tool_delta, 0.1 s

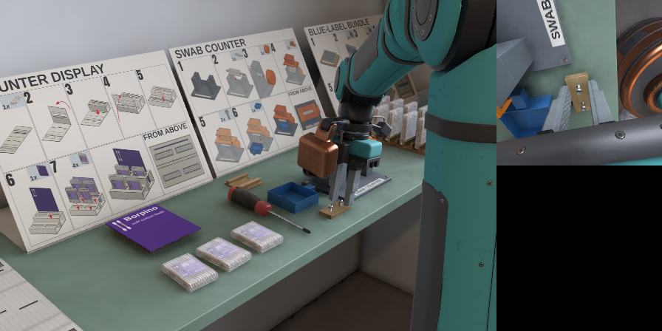R 183 473 976, -11 99 -12, 73 0 -69, 24. Camera 500, 0 39 92, 100 0 0

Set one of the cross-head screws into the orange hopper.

R500500499501501500476
